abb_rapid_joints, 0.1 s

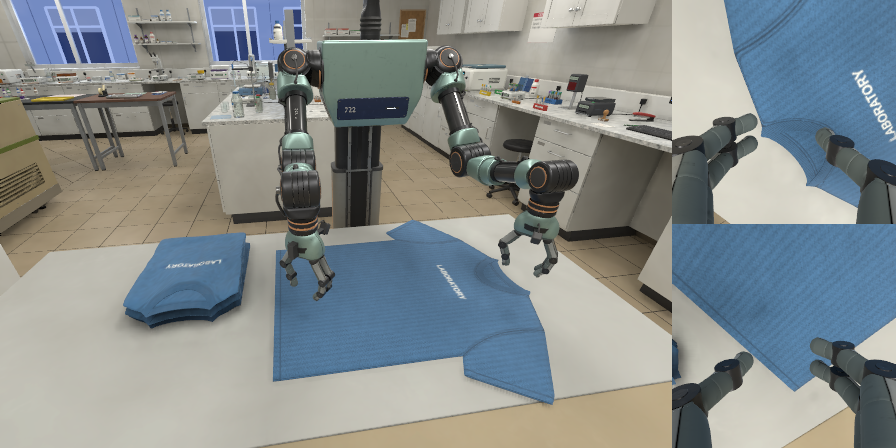R joints 39 2 68 2 -107 -51, 608 -255 937, 0 0 -100, 64 77 0, 53, tips 0 -38 145, 12 32 146, -12 32 146. L joints 35 6 72 5 -107 48, 589 287 921, 0 0 -100, -64 -77 0, 54, tips 0 39 146, 12 -32 146, -12 -32 146. Torso joints 792. Base. Camera 1187 -268 1412, -87 12 -48, 14 99 -1
T_ROB_R: MoveAbsJ [38.9,2.2,68.0,1.8,-106.9,-51.1], vmax, fine, tool0;
T_ROB_R: g_MoveTo 52.5;
T_ROB_R: Set_thumb [0.0,-37.6,145.5];
T_ROB_R: Set_index [11.5,32.0,146.4];
T_ROB_R: Set_middle [-11.5,32.0,146.4];
T_ROB_L: MoveAbsJ [34.5,6.3,72.1,5.4,-106.6,48.3], vmax, fine, tool0;
T_ROB_L: g_MoveTo 53.9;
T_ROB_L: Set_thumb [0.0,38.6,145.6];
T_ROB_L: Set_index [11.5,-32.5,146.5];
T_ROB_L: Set_middle [-11.5,-32.5,146.5];
Set_torso [791.9];
Set_base [0.0,0.0,0.0];

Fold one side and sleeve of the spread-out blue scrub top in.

T_ROB_R: MoveAbsJ [39.0,4.0,66.3,3.2,-105.5,-43.4], vmax, fine, tool0;
T_ROB_R: g_MoveTo 45.8;
T_ROB_R: Set_thumb [0.0,-31.0,144.9];
T_ROB_R: Set_index [11.5,29.2,146.4];
T_ROB_R: Set_middle [-11.5,29.2,146.4];
T_ROB_L: MoveAbsJ [35.3,6.7,69.1,5.6,-104.6,39.1], vmax, fine, tool0;
T_ROB_L: g_MoveTo 47.8;
T_ROB_L: Set_thumb [0.0,33.3,145.0];
T_ROB_L: Set_index [11.5,-29.7,146.4];
T_ROB_L: Set_middle [-11.5,-29.7,146.4];
